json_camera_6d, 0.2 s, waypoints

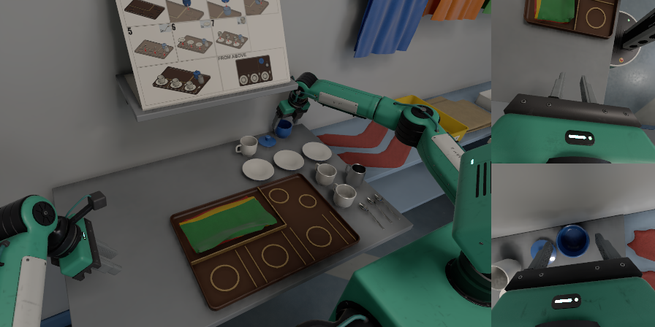R 154 -160 1293, -23 50 83, 88 -25 40, 86. L -275 202 681, 36 53 77, 47 61 -64, 30. Base. Camera 774, 8 -75 -65
{"right": {"position": [0.154, -0.160, 1.293], "rotation": [-0.412, -0.825, 0.388, 0.882, -0.255, 0.396], "gripper": 0.086}, "left": {"position": [-0.275, 0.202, 0.681], "rotation": [0.808, -0.588, 0.024, 0.465, 0.613, -0.638], "gripper": 0.030}, "base": [0.000, 0.000, 0.000]}

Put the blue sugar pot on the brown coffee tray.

{"right": {"position": [0.151, -0.155, 1.304], "rotation": [-0.411, -0.827, 0.384, 0.882, -0.255, 0.396], "gripper": 0.086}, "left": {"position": [-0.275, 0.202, 0.681], "rotation": [0.808, -0.588, 0.024, 0.465, 0.613, -0.639], "gripper": 0.030}, "base": [0.000, 0.000, 0.000]}
